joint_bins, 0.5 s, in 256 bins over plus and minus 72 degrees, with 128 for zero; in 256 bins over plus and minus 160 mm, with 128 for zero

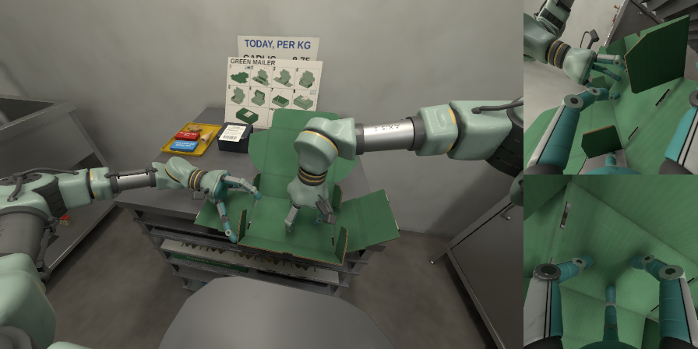R joints 106 17 -107 107 -103 87 152, 435 -22 867, 0 1 -100, 2 100 1, 60, tips 0 -38 146, 33 21 147, -32 18 146. L joints 73 56 -93 100 -24 61 117, 436 102 917, -13 -99 -9, -84 16 -52, 142, tips 0 111 126, 10 -6 147, -99 -57 125. Torso joints 259. Base. Head 11 41. Camera 106 20 1303, 73 15 -66, 20 -98 0

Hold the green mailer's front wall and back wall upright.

128 128 128 128 128 128 128 121 128 128 128 128 126 128 128 128 128 124 132 131 141 136 105 132 249 128 128 128 128 128 128 132 129 131 128 128 128 128 128 128
